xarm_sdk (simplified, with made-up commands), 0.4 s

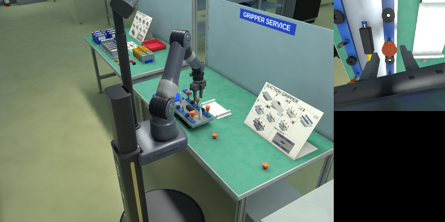R 443 249 149, 0 0 -100, 96 27 0, 46. Base. Camera -483 -1179 1140, 37 76 -54, 88 -46 -5
arm.set_servo_cartesian([442.8, 248.6, 149.3, 179.8, 0.2, 105.5])
arm.set_gripper_position(355)
base.move(0.0, 0.0, 0.0)

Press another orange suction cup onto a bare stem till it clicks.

arm.set_servo_cartesian([446.9, 166.3, 185.0, 179.9, 0.2, 105.4])
base.move(-0.1, -0.1, 0.0)
